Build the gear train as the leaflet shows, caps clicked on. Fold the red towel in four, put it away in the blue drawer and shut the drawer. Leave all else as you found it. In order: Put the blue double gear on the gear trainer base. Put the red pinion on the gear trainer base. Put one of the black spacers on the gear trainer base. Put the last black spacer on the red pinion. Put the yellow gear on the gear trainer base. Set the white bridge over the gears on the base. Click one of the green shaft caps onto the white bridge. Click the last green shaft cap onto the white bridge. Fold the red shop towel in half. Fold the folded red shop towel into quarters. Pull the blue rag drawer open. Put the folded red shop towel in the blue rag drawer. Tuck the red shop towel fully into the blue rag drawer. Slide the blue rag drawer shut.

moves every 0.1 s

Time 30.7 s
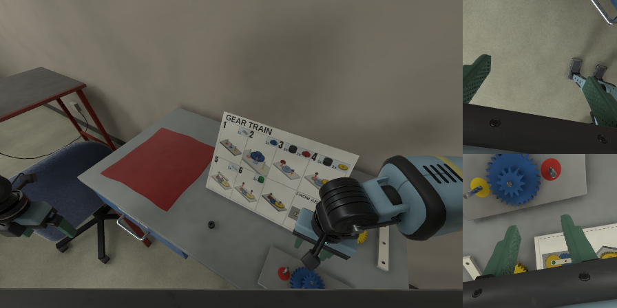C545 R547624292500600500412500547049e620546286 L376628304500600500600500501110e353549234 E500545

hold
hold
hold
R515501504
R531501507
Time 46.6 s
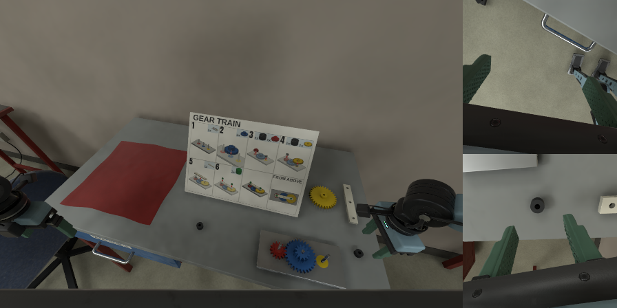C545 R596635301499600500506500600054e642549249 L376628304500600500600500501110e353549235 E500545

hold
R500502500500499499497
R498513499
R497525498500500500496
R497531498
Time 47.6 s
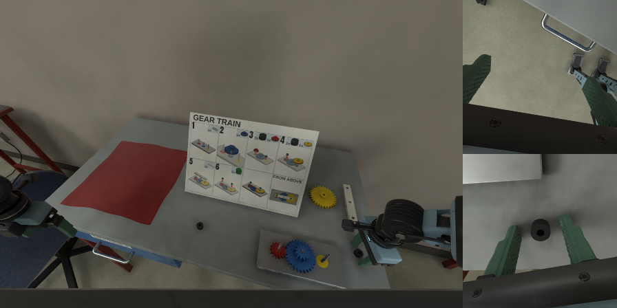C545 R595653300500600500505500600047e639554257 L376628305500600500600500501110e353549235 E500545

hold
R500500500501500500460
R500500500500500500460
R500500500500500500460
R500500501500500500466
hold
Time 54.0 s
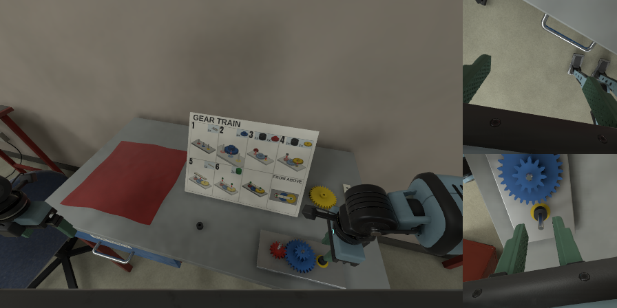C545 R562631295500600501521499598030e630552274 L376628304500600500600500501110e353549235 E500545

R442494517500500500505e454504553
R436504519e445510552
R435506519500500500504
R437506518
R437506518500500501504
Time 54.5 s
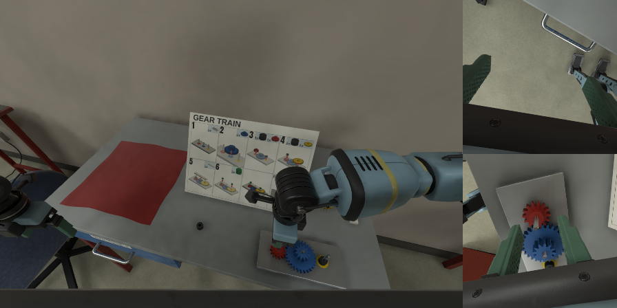C545 R527630305501600500521500598042e601557299 L376628304499600500600501501110e353549235 E500545

R437506519
R437506519500500501504e439507518
R437506519
R438506519501500500504
R439507518
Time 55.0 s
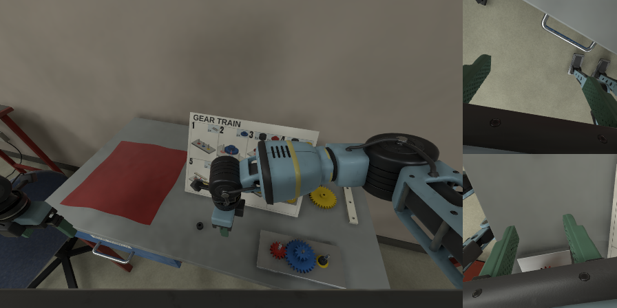C545 R497633314501600500521500598054e567561308 L376628304499600500600501501110e353549235 E500545

R444506517
R456504514500500501500
R472503510
R488502506
R498501503501500500503
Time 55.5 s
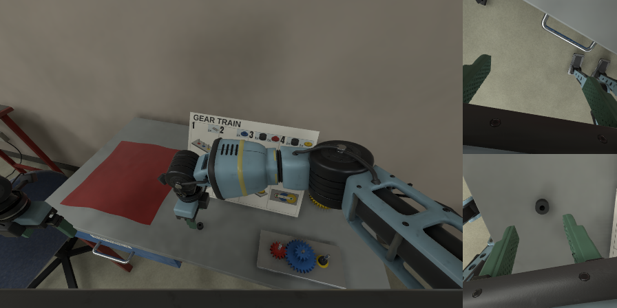C545 R473635321501600499521501598054e546564305 L376628304500600500600500501110e353549235 E500545

R501500501
hold
hold
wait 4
R501500501
hold
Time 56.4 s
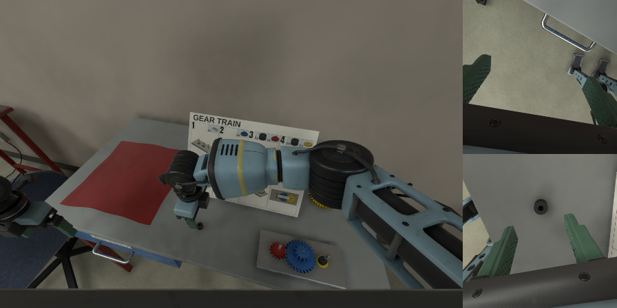C545 R473635321501600500521500598057e546564306 L376628304500600500600500501110e353549235 E500545

hold
hold
R500513500500500501495
R500526501500500501491
R500533501
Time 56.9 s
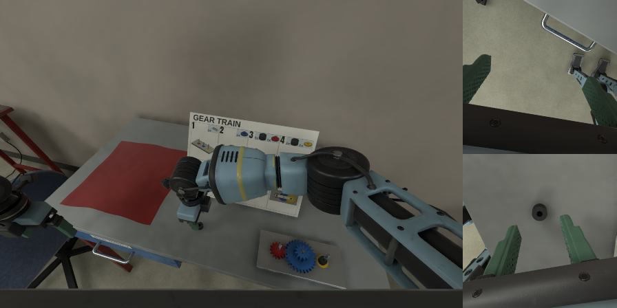C545 R473643322500600500521500598048e545567305 L376628304500600500600500501110e353549235 E500545

R500532500
R500528500
R500520500
R500510500
hold
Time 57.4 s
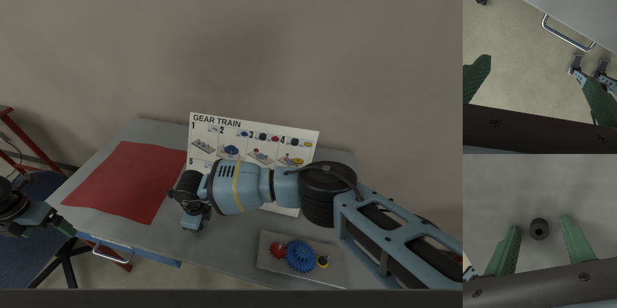C545 R474653322500600500521500598048e543573302 L376628304500600500600500501110e353549235 E500545

hold
R500500500500500500460
R500500500500500500460
R500500500500500500460
R500500500500500500468
hold
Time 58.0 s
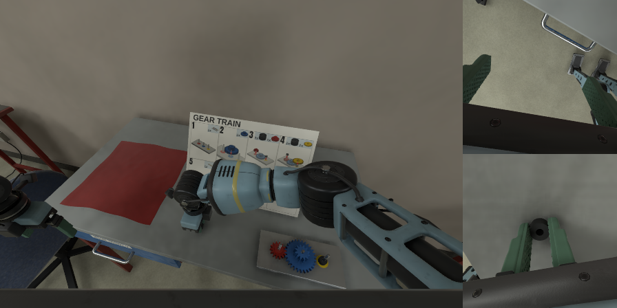C545 R474653322500600500521500598021e543573302 L376628304500600500600500501110e353549235 E500545

hold
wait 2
R500486500
R502471499
R511458497
R522455493
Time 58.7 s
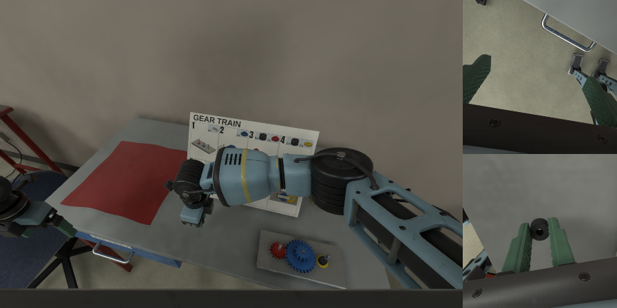C545 R477640321500600501521499598021e548567305 L376628304500600500600500501110e353549235 E500545

R537465488
R550480483
R556493480
R558500480
R558503480
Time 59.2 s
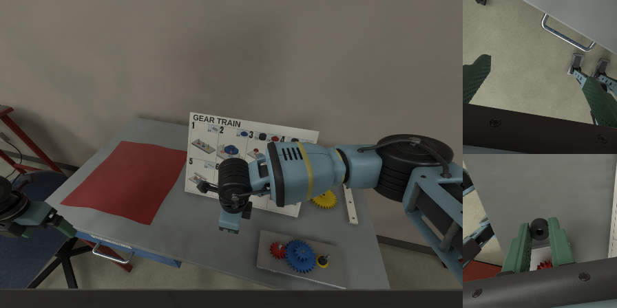C545 R501632312499600500521500598021e575561307 L376628304500600500600500501110e353549235 E500545

R559503480500501499500e556494487
R558503480e555493483
R554503480e552494479
R544502484
R532501489
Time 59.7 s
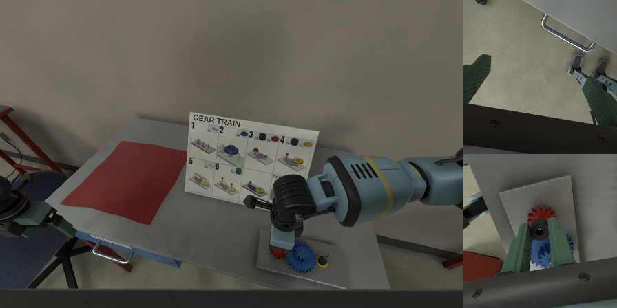C545 R529633302499600501522499598021e603558298 L375628304500600500600500501110e353549235 E500545

R517501494
R506501498
hold
hold
hold
R500502500
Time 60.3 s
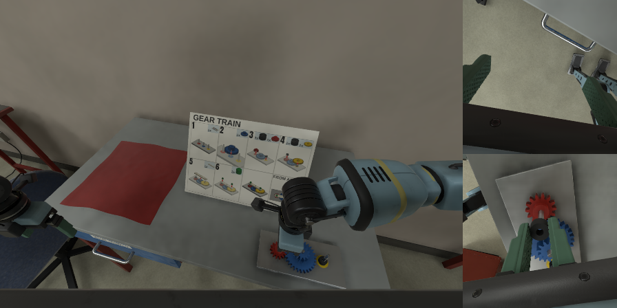C545 R534633301500600500522500598021e607558295 L376628304500600500600500501110e353549235 E500545

R500505501
R500506501
R500506501
R500505500
R500505500
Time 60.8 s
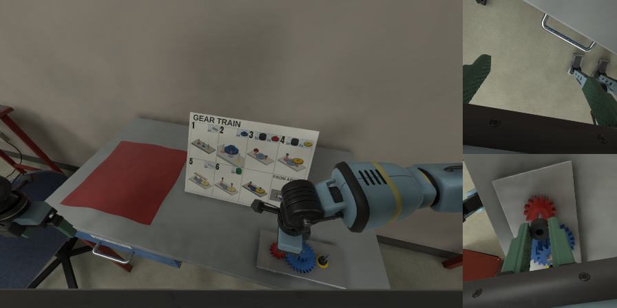C545 R534636301500600500522500598021e607559295 L376628304500600500600500501110e353549235 E500545

R500505500
R500507500
R500506500
R500505500
R500505500
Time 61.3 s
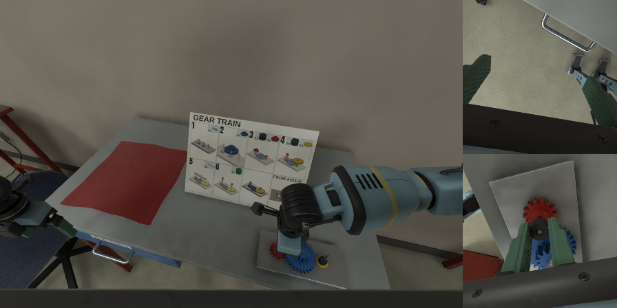C545 R534639301500600500522500598021e606561295 L376628304500600500600500501110e353549235 E500545

R500505500
R500506500
R500506500
R500505500
R500505500
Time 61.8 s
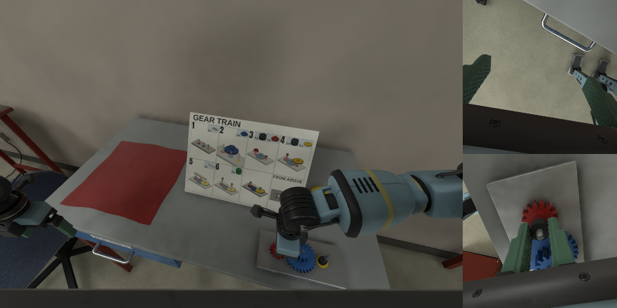C545 R534642301500600500522500598021e606563294 L376628304500600500600500501110e353549235 E500545

R500505500
R500505500
R500504500
hold
hold
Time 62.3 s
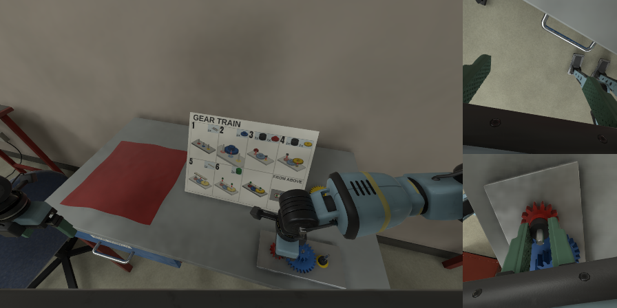C545 R534644301500600500522500598021e606564294 L376628304500600500600500501110e353549235 E500545

R500500500500500500510
R500500500500500500509
hold
hold
R500494500
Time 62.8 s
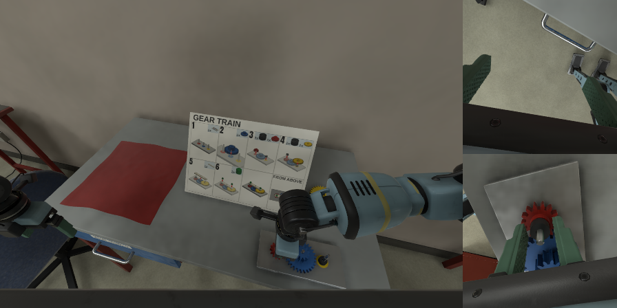C545 R534644301500600500522500598031e606564294 L376628304500600500600500501110e353549235 E500545

R500480500
R503467502500502500500e508479501
R512460506499506500500
R523464510499511500505
R531479514500518500500
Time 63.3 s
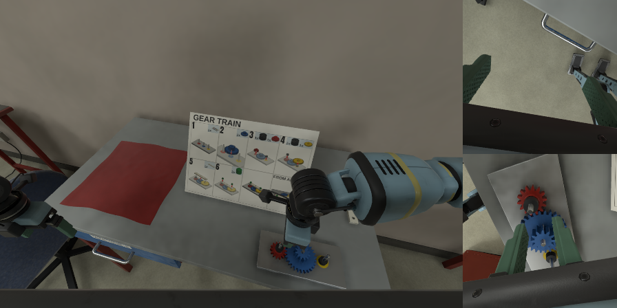C545 R539628303500600500530500595032e613554292 L376628304500600500600500501110e353549235 E500545

R536493516500524500506
R538499518500527500500
R537500519500527500504
R536502521500526500500e517495482
R533503523500526500503
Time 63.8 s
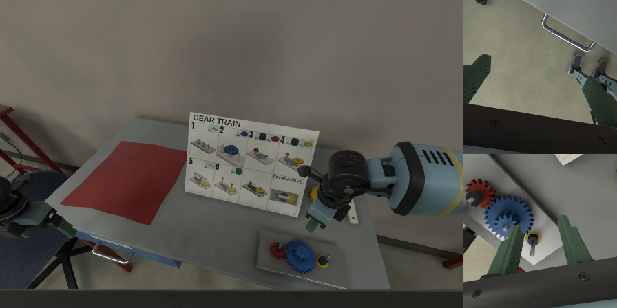C545 R558626313499600500571500571042e625552280 L376628304500600500600500501110e353549235 E500545

R531503527500526500500
R529504529500526499504
R526505531500526499500
R523506533500526500503
R520506536500526500500
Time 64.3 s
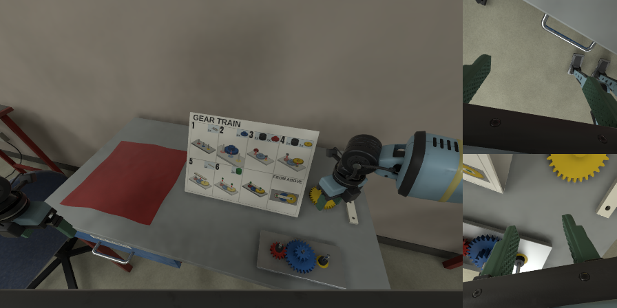C545 R574629329500600500596500529052e627552278 L376628304500600500600500501110e353549235 E500545

R518507537500526500504
R517507536500526500500e488502513
R516507533501524500500
R513505527501519499500
R509505518500513499500
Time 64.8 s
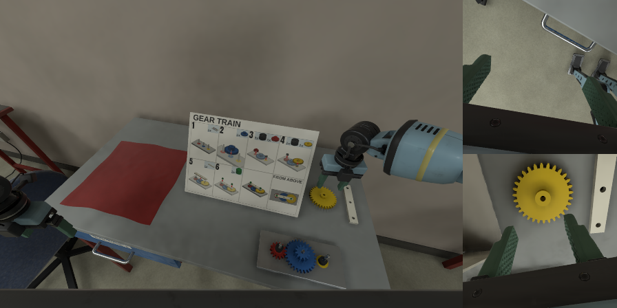C545 R583632347500600500599500484056e620554285 L376628304500600500600500501110e353549235 E500545

R504501509500507500500
R501500502501502500503
hold
R500500500
hold
hold
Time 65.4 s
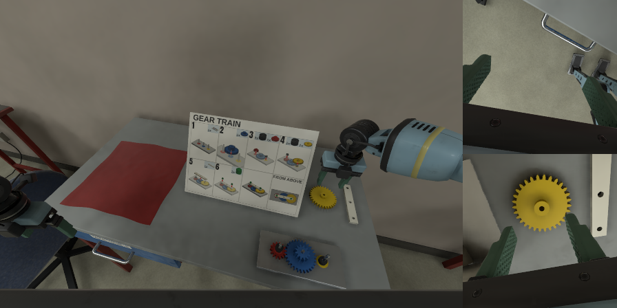C545 R584633349500600500598500478059e619555286 L376628304500600500600500501110e353549235 E500545

hold
hold
R501512499500500500495
R501524499499500500491
R502532499
R502531500
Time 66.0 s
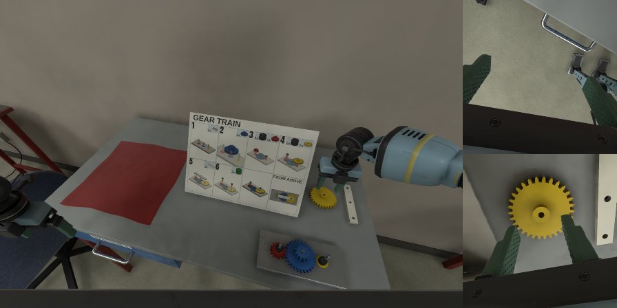C545 R584641349500600500598500478050e617559287 L376628304500600500600500501110e353549235 E500545

R501527499
R500519499
R500510500
R500504500
hold
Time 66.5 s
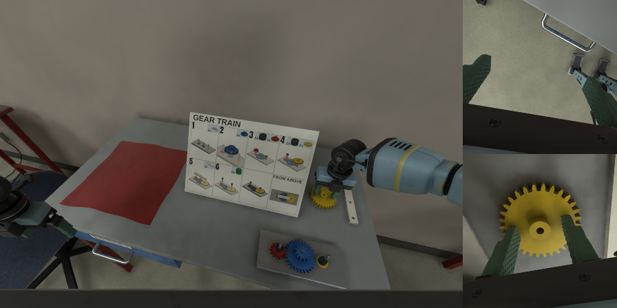C545 R584650349500600500598500478050e615563287 L376628304500600500600500501110e353549235 E500545

R500500500500500500460
R500500500500500500460
R500500500500500500460
R500500500500500500467
hold
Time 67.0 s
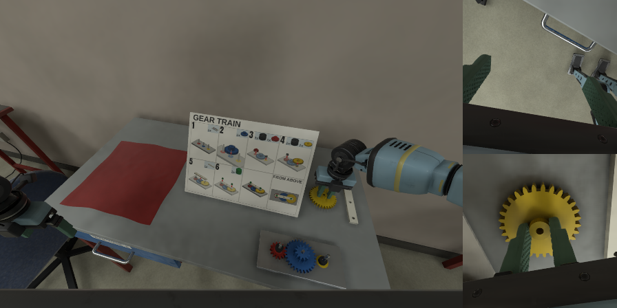C545 R584650349500600500598500478023e615563287 L376628304500600500600500501110e353549235 E500545

hold
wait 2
R500484499
R499467496
R495454486
R490454470e522475483
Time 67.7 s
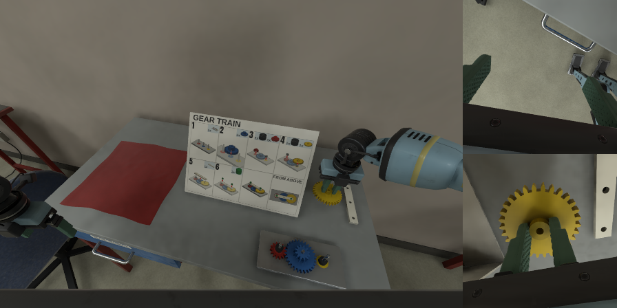C545 R583636345500600500598500478023e620557284 L376628304500600500600500501110e353549235 E500545

R484467455e524480478
R480485443e522491476
R479499437e518499477
R478501437500501500500e515500479
R478502438e511502482
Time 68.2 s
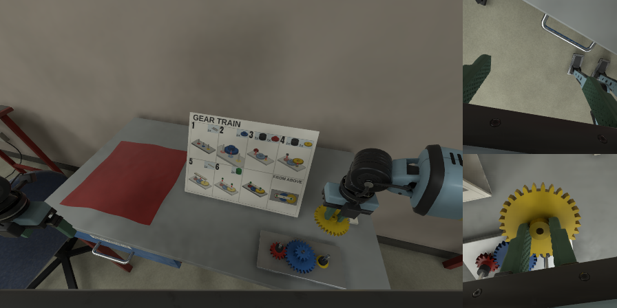C545 R572630313500600501597500477023e631552272 L376628304500600500600500501110e353549234 E500545

R479503440e508504486
R482501451
R487502463
R493501480
hold
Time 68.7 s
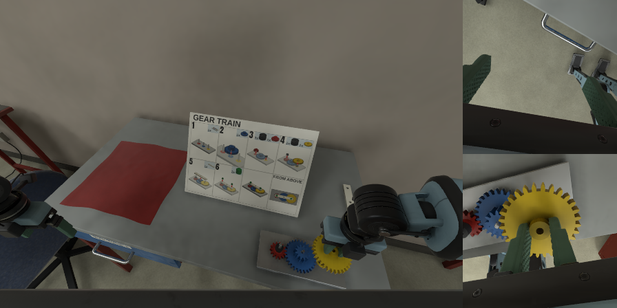C545 R565630294500600500597500477023e634554268 L376628304500600500600500501110e353549235 E500545

hold
hold
R500501500
R500503499
R499505499
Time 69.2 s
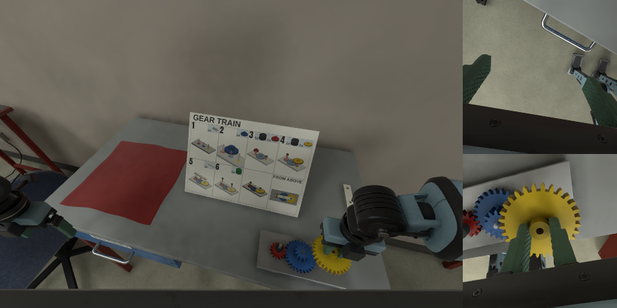C545 R565632294500600500597500477023e634555268 L376628304500600500600500501110e353549235 E500545

R499505499500501500500
R499505499
R500505499
R500506500
R500507499
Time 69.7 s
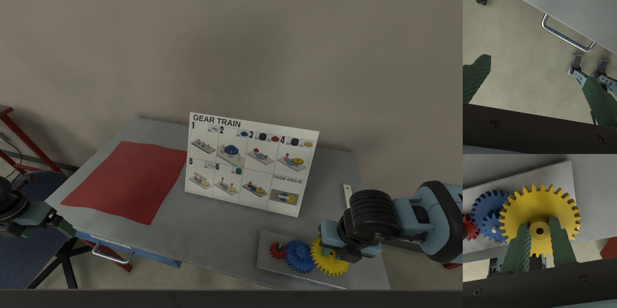C545 R565634294500600500597500476023e633556268 L376628304500600500600500501110e353549235 E500545

R500505499
R500504499
R500505499
R499506499
R499505499
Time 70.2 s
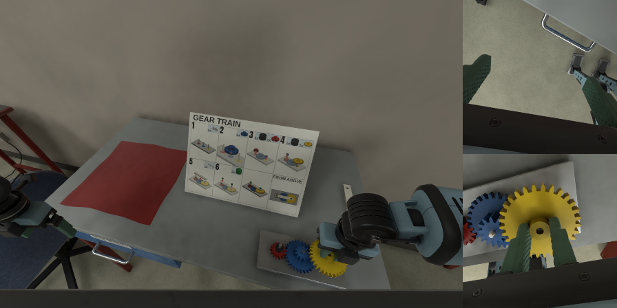C545 R565637294500600500597500477023e632557268 L376628304500600500600500501110e353549235 E500545

R500505499
R500505499
R499505499
R499505499
R499505499
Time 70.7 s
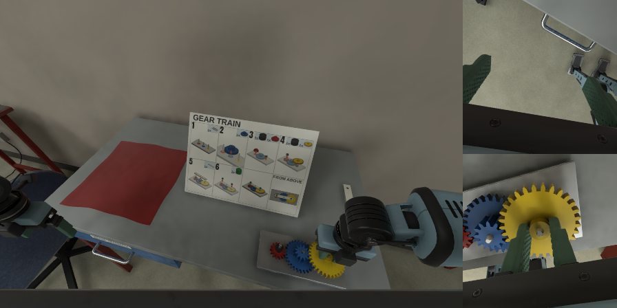C545 R565640294500600500597500477023e632559269 L376628304500600500600500501110e353549235 E500545

R499505499
R499505499
R499505499
R499505499
R499504499
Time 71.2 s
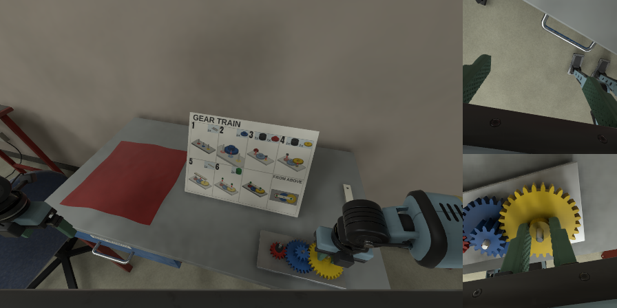C545 R565643294500600500597500477023e631560269 L376628304500600500600500501110e353549235 E500545

R499502499
hold
hold
R500500500500500500500
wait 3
R500500500500500500510
R500500500500500500509
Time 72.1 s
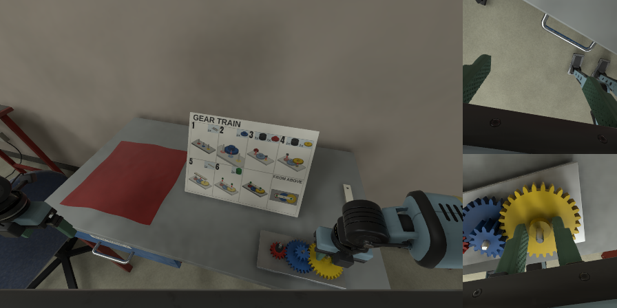C545 R565643294500600500597500477033e631560269 L376628304500600500600500501110e353549235 E500545

hold
hold
R500497500
R500485500
R502472502500500501500
R510464512500500501503
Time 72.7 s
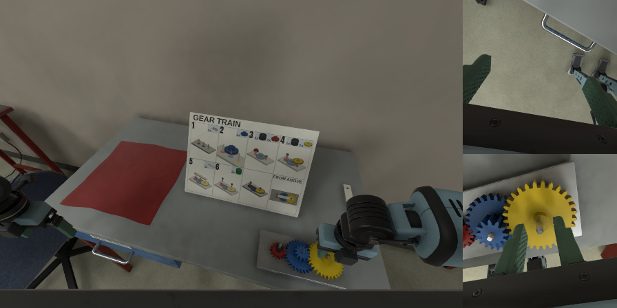C545 R565637294500600500597500477032e633558268 L376628304500600500600500501110e353549235 E500545

R520465523499500500508
R530482535
R536500543500501500506
R539508546e500496501
R540509546500501500506
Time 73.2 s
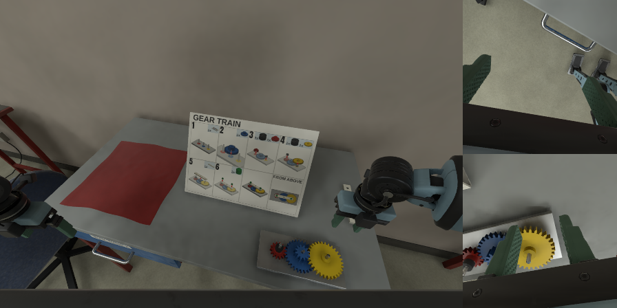C545 R581630313499600500597500476046e636552264 L376628304500600500600500501110e353549235 E500545

R539509547
R539509546500501500505
R538509545
R536509542501501499503
R528506534
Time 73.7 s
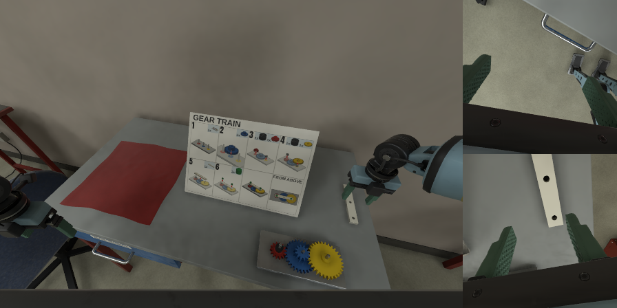C545 R602634337499600499597501474060e631554272 L376628304500600500600500501110e353549235 E500545

R521504525
R510503513
hold
R500500500
hold
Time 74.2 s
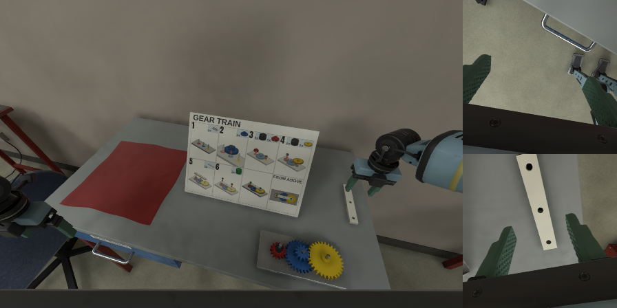C545 R607636344500600500597500474060e629555275 L376628304500600500600500501110e353549235 E500545

R500503500500500500496
R500514499
R500525498500499500496e495507504
R500530498e494509505
R499530499
